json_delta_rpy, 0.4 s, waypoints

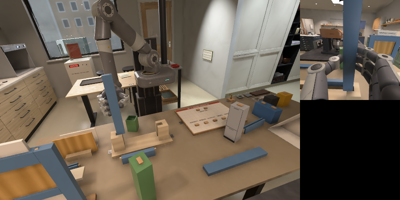R 472 -278 255, 100 0 1, 0 -100 0, 34, tips 0 -30 175, 30 27 178, 0 27 178, -30 27 178. Base. Camera 1030 -229 554, -86 18 -47, 25 96 -9

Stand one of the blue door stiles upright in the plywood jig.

{"arm": {"position": {"x": -0.7, "y": 0.2, "z": -42.5}, "rotation": {"roll": -0.1, "pitch": 0.7, "yaw": 0.1}, "grip": 0.13, "thumb": {"thumb_x": 0.0, "thumb_y": 22.0, "thumb_z": -8.3}, "index": {"index_x": 0.0, "index_y": -12.9, "index_z": -3.9}, "middle": {"middle_x": 0.0, "middle_y": -12.9, "middle_z": -3.9}, "ring": {"ring_x": 0.0, "ring_y": -12.9, "ring_z": -3.9}}}
